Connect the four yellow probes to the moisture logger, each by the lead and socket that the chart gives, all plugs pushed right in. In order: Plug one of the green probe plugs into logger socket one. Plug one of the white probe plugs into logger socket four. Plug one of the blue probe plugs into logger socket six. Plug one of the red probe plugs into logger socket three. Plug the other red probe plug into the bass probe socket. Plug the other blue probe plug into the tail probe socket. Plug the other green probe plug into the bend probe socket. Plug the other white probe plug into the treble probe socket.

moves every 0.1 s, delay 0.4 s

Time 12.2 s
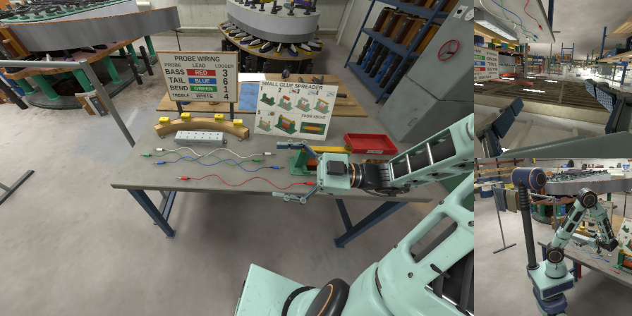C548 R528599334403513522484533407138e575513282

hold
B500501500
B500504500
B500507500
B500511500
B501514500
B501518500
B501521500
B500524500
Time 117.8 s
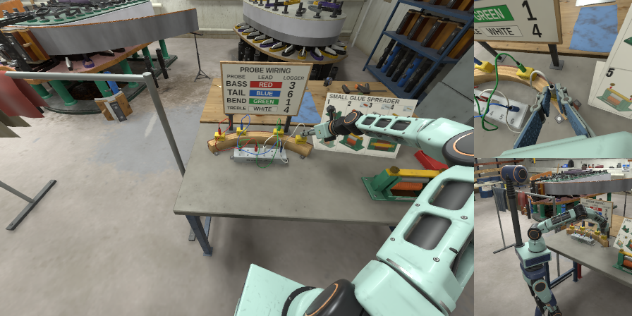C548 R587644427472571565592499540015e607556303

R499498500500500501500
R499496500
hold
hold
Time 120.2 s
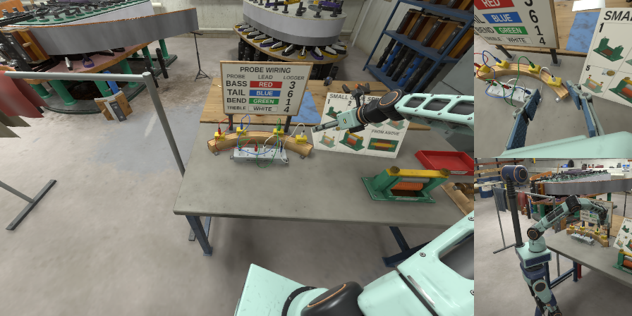C548 R594618408473574561591500540068e606536284

hold
hold
hold
hold
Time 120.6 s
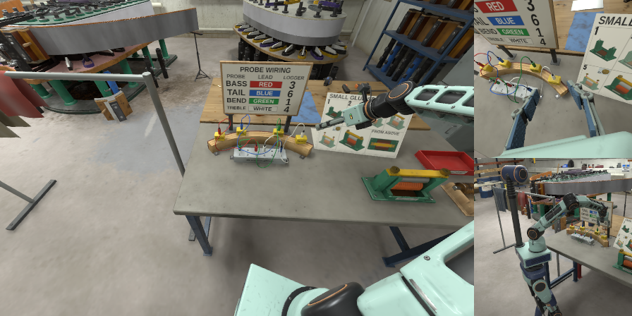C548 R595613406474575560592500540070e604532281

hold
hold
hold
hold
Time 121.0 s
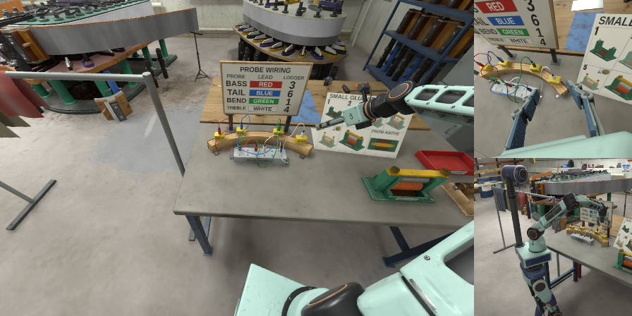C548 R595613406474575560592500540071e604532281

hold
hold
hold
hold
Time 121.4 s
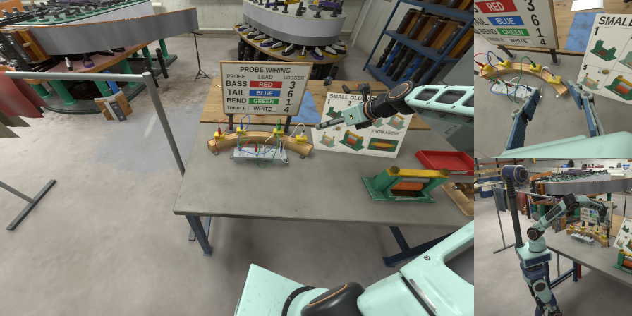C548 R595613406474575560592500540071e604532281

done
